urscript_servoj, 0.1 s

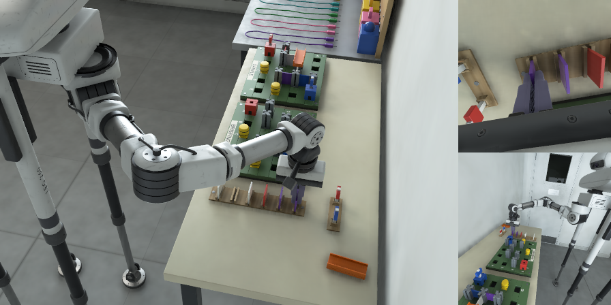R joints 52 98 -97 103 -84 81 -40, 745 -15 859, 0 -1 -100, -100 0 0, 3. Torso joints 608. Base. Camera 760 -872 1807, -16 71 -69, 98 22 0
servoj([0.9114, 1.7134, -1.7014, 1.7913, -1.4627, 1.4181, -0.7053])
rq_move(248)
set_torso([0.608])
set_base([0.000, 0.000, 0.0000])

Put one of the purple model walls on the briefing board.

servoj([0.9089, 1.7585, -1.6487, 1.7965, -1.4092, 1.4585, -0.6968])
rq_move(255)
set_base([0.000, 0.000, -0.0001])
